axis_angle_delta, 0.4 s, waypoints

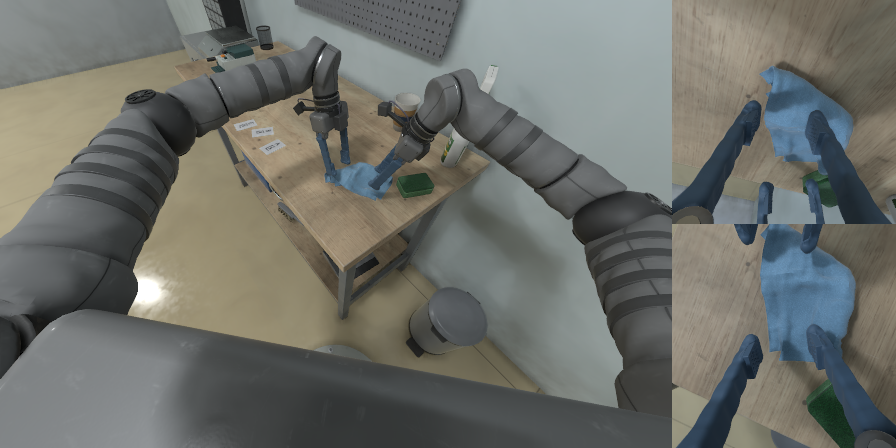R 581 -29 975, 8 40 -91, 98 -20 0, 49. L 618 92 969, -10 -18 -98, 86 -50 0, 50. Camera 91 12 1416, 57 9 -82, 16 -99 0

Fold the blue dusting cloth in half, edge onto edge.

right position: 0.1 0.4 -1.4; rotation: -0.44 -0.08 -0.89 2.3; gripper: 3.7
left position: -0.6 1.1 -0.6; rotation: -0.26 -0.96 -0.10 10.6; gripper: 4.1
